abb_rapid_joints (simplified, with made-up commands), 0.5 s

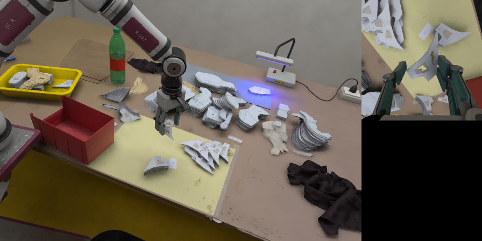R joints 61 40 -11 91 14 48 -127, 518 -532 144, 6 -1 -100, -75 66 -6, 61. Torso joints 372. Camera -215 -628 737, 79 6 -61, 17 -98 12
MoveAbsJ [61.0,39.8,-11.0,91.4,13.7,48.0,-126.9], v10, fine, tool0;
g_MoveTo 60.7;
Set_torso [371.7];

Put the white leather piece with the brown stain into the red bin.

MoveAbsJ [56.5,26.6,-9.5,112.2,8.0,44.8,-129.6], v300, fine, tool0;
